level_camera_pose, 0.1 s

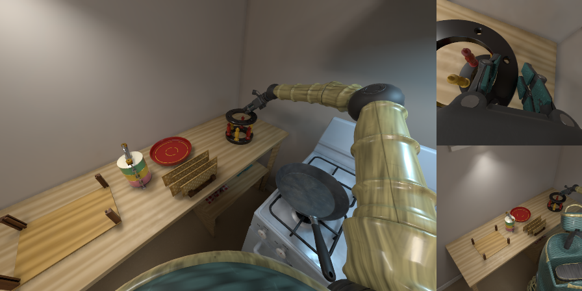R 219 476 971, -47 73 51, 73 0 68, 45. Base. Head -8 40. Camera 699, 0 64 76, 100 0 0
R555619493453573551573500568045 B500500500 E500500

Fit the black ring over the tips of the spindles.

R556625499453572551574500567035
